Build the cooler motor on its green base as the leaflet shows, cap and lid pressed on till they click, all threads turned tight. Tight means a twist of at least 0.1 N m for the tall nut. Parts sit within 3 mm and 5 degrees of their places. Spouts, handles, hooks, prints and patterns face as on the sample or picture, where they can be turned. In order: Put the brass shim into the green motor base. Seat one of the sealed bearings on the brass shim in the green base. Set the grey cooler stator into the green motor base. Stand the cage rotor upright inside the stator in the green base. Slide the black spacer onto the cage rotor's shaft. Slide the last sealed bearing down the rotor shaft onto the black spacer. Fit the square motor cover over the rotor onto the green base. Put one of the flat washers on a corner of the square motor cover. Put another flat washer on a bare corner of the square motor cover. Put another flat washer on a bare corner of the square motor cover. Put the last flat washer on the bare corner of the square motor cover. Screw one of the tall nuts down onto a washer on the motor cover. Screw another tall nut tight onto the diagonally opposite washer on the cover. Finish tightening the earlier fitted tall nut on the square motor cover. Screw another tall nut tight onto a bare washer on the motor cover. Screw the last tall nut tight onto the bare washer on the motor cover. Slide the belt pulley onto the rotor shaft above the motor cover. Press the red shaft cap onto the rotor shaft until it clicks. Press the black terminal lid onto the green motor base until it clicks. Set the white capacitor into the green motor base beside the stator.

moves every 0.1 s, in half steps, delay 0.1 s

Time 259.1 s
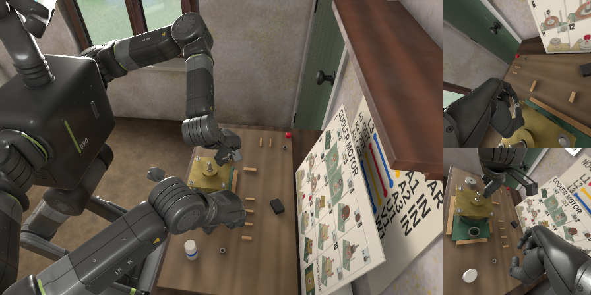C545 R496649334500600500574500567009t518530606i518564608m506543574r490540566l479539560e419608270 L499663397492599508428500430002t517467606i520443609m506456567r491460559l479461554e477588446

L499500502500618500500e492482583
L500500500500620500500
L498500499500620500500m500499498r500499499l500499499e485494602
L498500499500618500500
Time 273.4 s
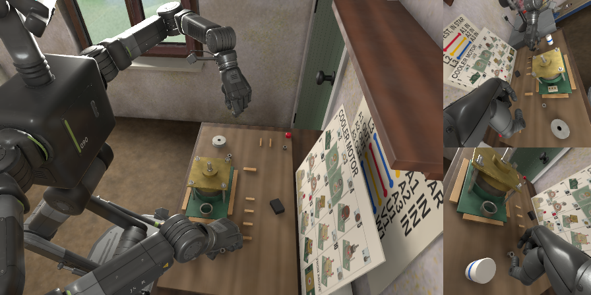C545 R496680335509599492566500575010t518530606i518565608m506543574r490540566l479539560e419619270 L505643430502600501457500590009t517470606i518436608m506457574r490460566l478461560e451601516

L499514516499460502500
L500520513499462502500
L498520506499468502500
L499518502498476501500
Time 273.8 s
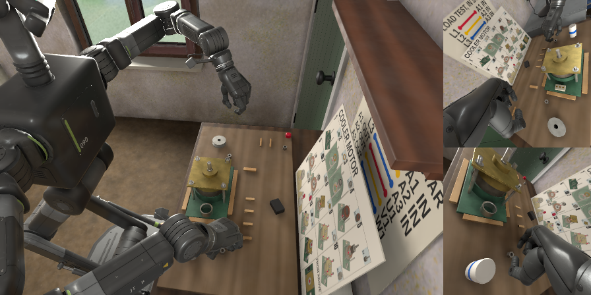C545 R496680335509599492566500575010t518530606i518565608m506543574r490540566l479539560e419619270 L505646434501600501435500576009t517470606i518436608m506457574r490460566l478461560e448601519

L498510499
L498504499500496500500
hold
hold
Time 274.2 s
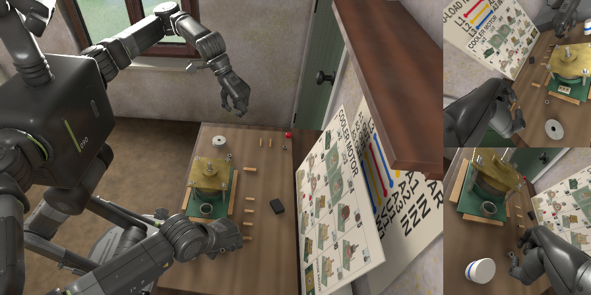C545 R496680335509599492566500575010t518530606i518565608m506543574r490540566l479539560e419619270 L505649434500600500427500568009t517470606i518436608m506457574r490460566l478461560e448602519

hold
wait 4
R498500499500512500500
R498502499500524500500
R498504499498532499500 L498498499
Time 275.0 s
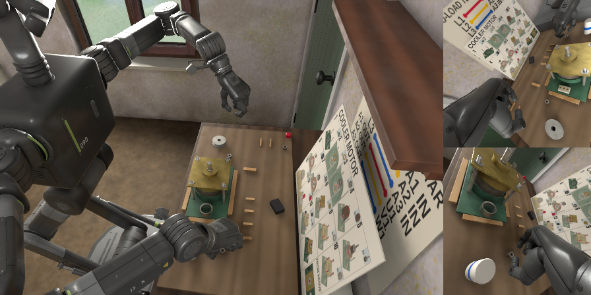C545 R496680335509599492568500573010t518530606i518565608m506543574r490540566l479539560e419619270 L505648434500600500427500568009t517470606i518436608m506457574r490460566l478461560e448602519

R500504500498536499500
R500504500500538500500
R500506500500536500500
R501508498500534500500
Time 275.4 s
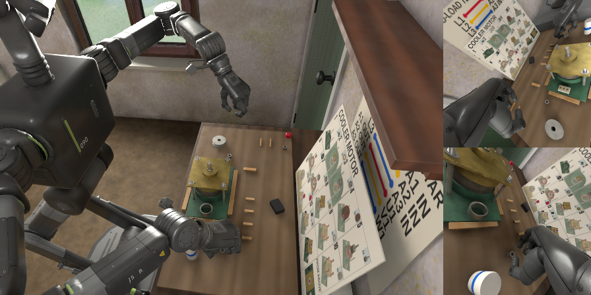C545 R496681334506599490583500555010t518530606i518565608m506543574r490540566l479539560e419620270 L505648434500600500427500568009t517470606i518436608m506457574r490460566l478461560e448602519

R500512500501530498500
R498520499501520498500
R498526499
R498518499
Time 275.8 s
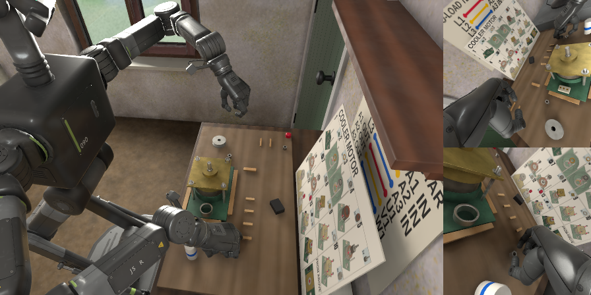C545 R496684334505599489593500538010t518530606i518565608m506543574r490540566l479539560e420623271 L505649434500600500427500568009t517470606i518436608m506457574r490460566l478461560e448602519

hold
hold
hold
Rt500505500i501495500
hold
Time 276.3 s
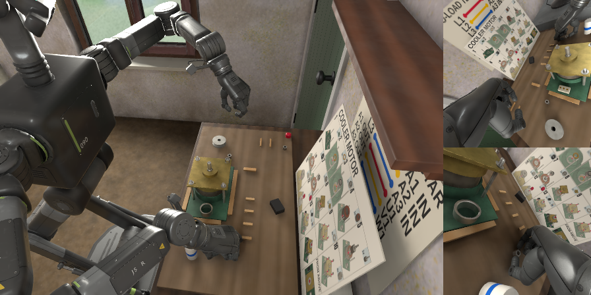C545 R496687334505599489593500537010t518530606i518565608m506543574r490540566l479539560e421624271 L505648434500600500427500568009t517470606i518436608m506457574r490460566l478461560e448602519

Ri501495500
Ri500494500
Rt500497500i500498499
Rt500500498i500496497m500500499r500500499l500500499
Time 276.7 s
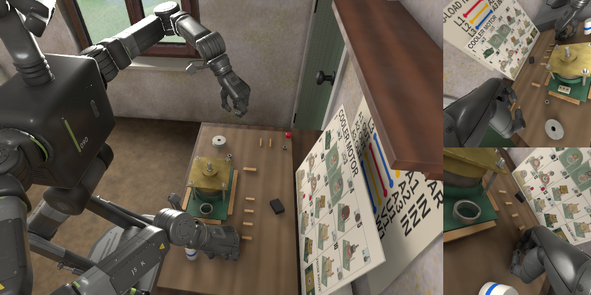C545 R496687334505599489593500537003t518534607i518560609m506543574r490540566l479539560e421624271 L505649434500600500427500568009t517470606i518436608m506457574r490460566l478461560e448602519

Rt500505497i501495496m500500497r500500497l500500497
Rt501507496i501495497l501500497
Rt501507497i501494497m500500497r500500497
Rt500507497i501493497m500500497r500500497l501501497
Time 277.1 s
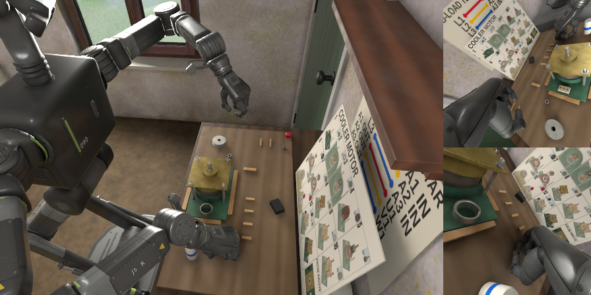C545 R496687334505599489593500537002t518534605i518558607m506543571r490540563l479539557e421624271 L505649434500600500427500568009t517470606i518436608m506457574r490460566l478461560e448602519

R498494499m500500497
R498488499t500507497m500500497r500500497
R498478499m500500497r500500497l500500498
R498468499e502480499
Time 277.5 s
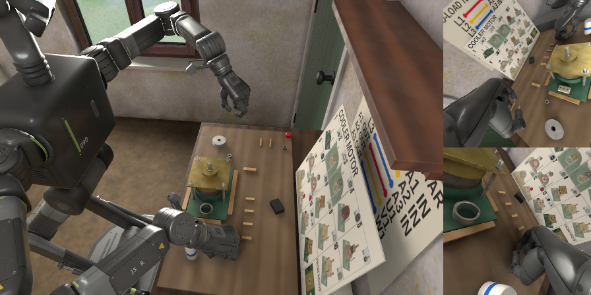C545 R496685334505599489593500537002t518534606i518558608m506543567r490540560l479540554e420624271 L505649434500600500427500568009t517470606i518436608m506457574r490460566l478461560e448602519

R498470499m500500497r500501498l500500498
R498482501
L498496499
Rm500501499r499501499l500501499
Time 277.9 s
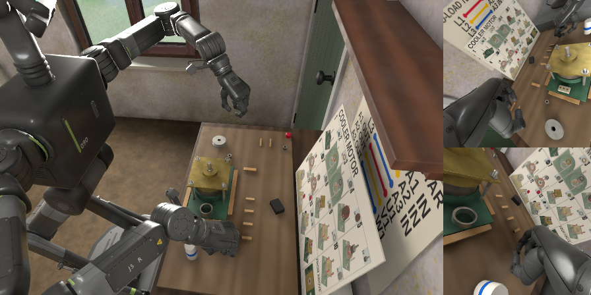C545 R496681334505599489593500537002t518534606i518558608m507543564r490541558l479540552e420621271 L505649434500600500427500568009t517470606i518436608m506457574r490460566l478461560e448602519

hold
R500496500
R498486501500492500500m500501499r500501499l500501499
R497474503500482500500
R493464510500472500500
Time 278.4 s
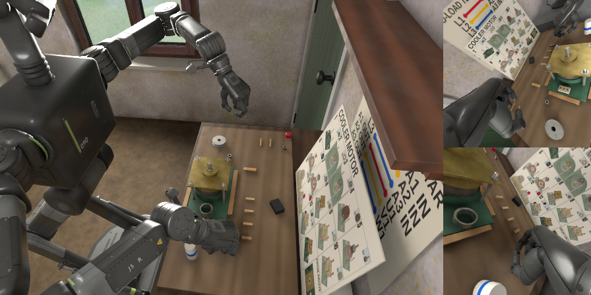C545 R496680334505599489592500540003t518534606i518558608m506545563r490542556l478541551e420620271 L505648434500600500427500568009t517470606i518436608m506457574r490460566l478461560e448602519

R488458519500466500500
R481462530500462500500
R477466537500460500500
R474470545500460500500
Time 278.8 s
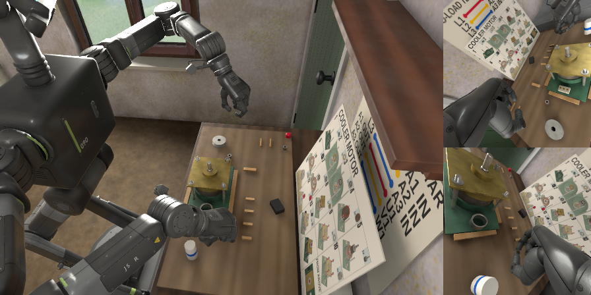C545 R494673339507599490580500561003t518534606i518558608m506545563r490542556l478542551e419617270 L505648434500600500427500568009t517470606i518436608m506457574r490460566l478461560e448602519

R474472547500462500500
R474474547500462500500
R474474547502460501500
R473472548502460501500e521486513
